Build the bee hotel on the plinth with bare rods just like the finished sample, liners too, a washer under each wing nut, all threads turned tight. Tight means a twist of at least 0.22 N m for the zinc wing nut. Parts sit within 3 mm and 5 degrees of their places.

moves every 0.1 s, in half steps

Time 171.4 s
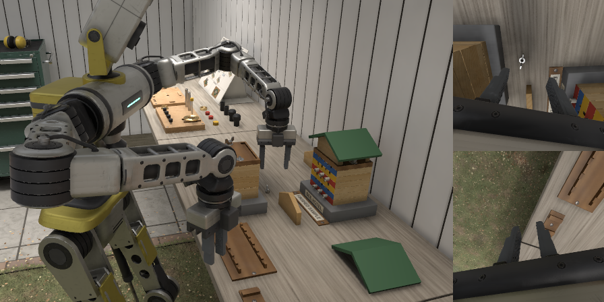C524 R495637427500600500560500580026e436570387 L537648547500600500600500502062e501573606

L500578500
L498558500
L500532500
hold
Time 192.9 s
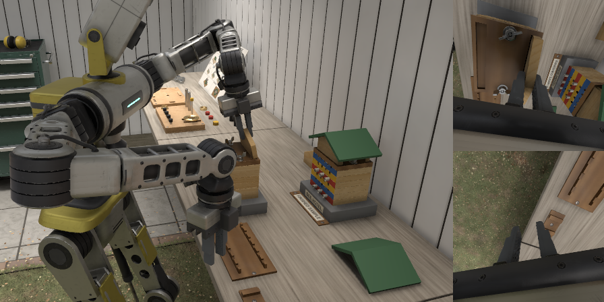C524 R495637427500600500560500580026e436570387 L515617536521598504594479525013e497556605

L494502499502500502500
L496502499501500506500
L500502500498500511500
L502502500495500517500
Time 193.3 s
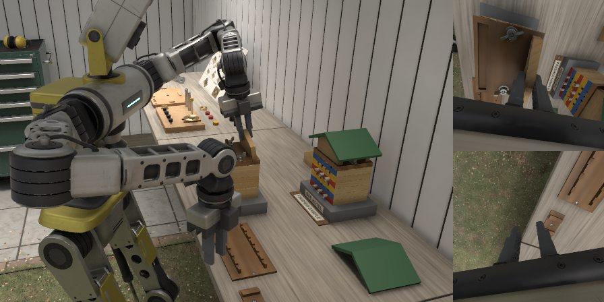C524 R495637427500600500560500580026e436570387 L515617536517598505595482525013e497557605

L504502501494500523500
L506504501494500523500
L508508501493500519500
L506506501496500513500
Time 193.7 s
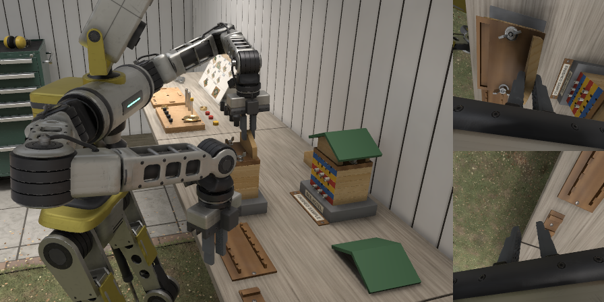C524 R495637427500600500560500580026e436570387 L516618536502600500597498526013e498560606

hold
hold
hold
L502504500500500500517
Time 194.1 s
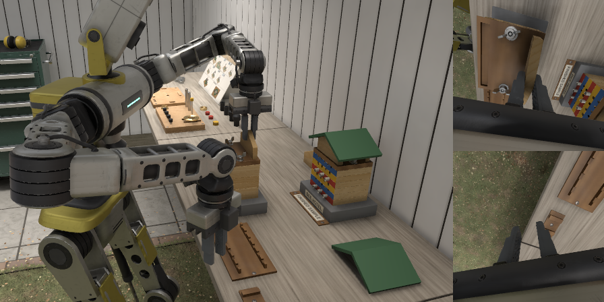C524 R495637427500600500560500580026e436570387 L517618536500600500597500526013e498560606

hold
hold
hold
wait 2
L500486500
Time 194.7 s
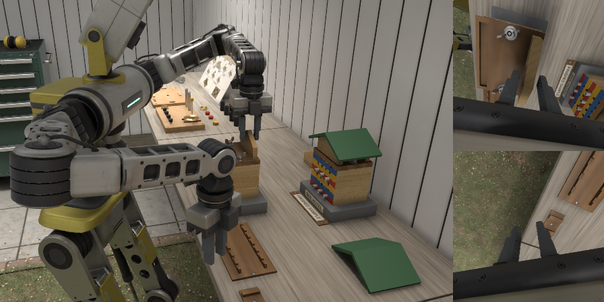C524 R495637427500600500560500580026e436570387 L517618536500600500597500526030e498560606

L498466500
L500446500
L505434503e489470498
L517448515
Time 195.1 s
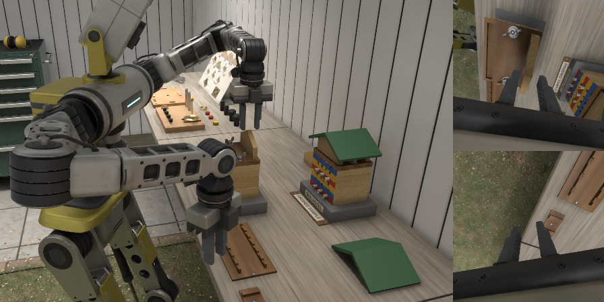C524 R495637427500600500560500580026e436570387 L517608537500600500597500526030e497556606

L534478533
L555512549500498500500
L572540563
L579554570500498500500
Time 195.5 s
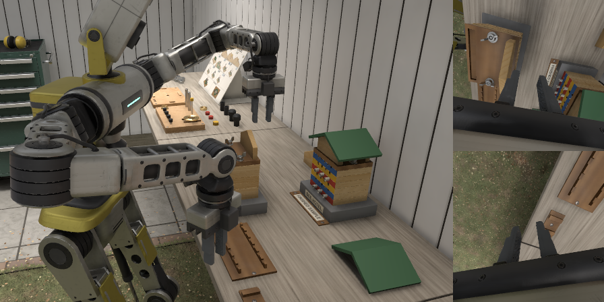C524 R495637427500600500560500580026e436570387 L528609546500600500596500526030e495559610

L582558573500498500500
L582558573
L582558573e501520506
L582558573502498500500e508520497
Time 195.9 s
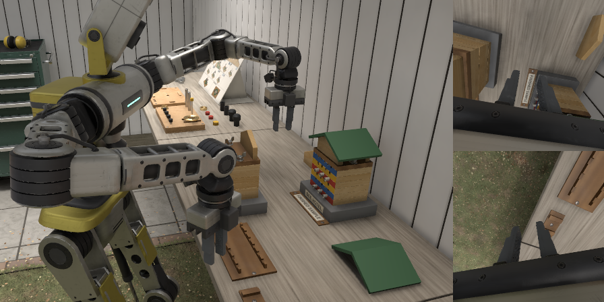C524 R495637427500600500560500580026e436570387 L545621562499600499596501527030e495566613

L582558573e514524489
L582558573500498498500
L584558573500498498500
L581558569
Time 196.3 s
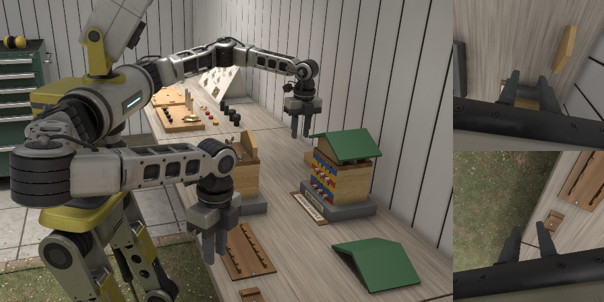C524 R495637427500600500560500580026e436570387 L563633578499600500596501529030e499572610

L578558566
L566552553
L545544535500498498500
L523530516
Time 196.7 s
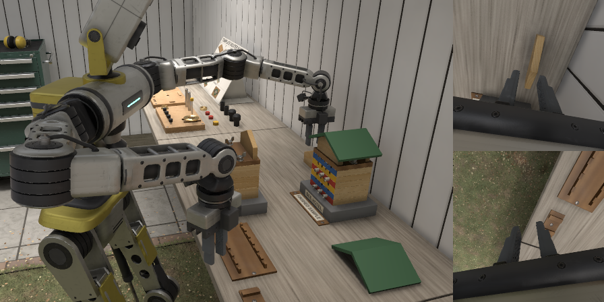C524 R495637427500600500560500580026e436570387 L576645590499600500595501530030e506580600

L511514504
hold
hold
hold
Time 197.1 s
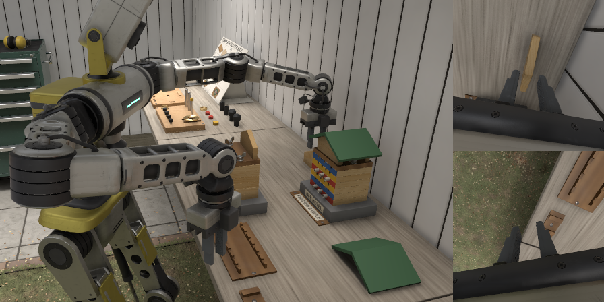C524 R495637427500600500560500580026e436570387 L577647590499600500595501530030e507581598

L502522500
L502544498502500498500
L502550498
L502538500
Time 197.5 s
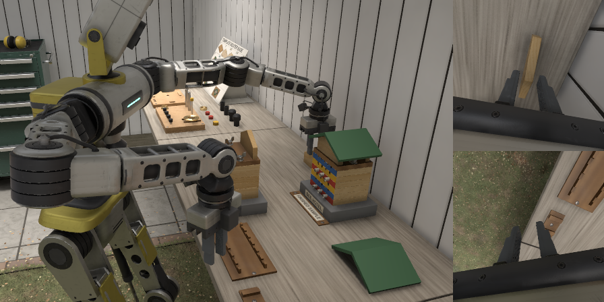C524 R495637427500600500560500580026e436570387 L578652590500600500595500530030e507584597

L502522500
L500508498500500500478
hold
hold
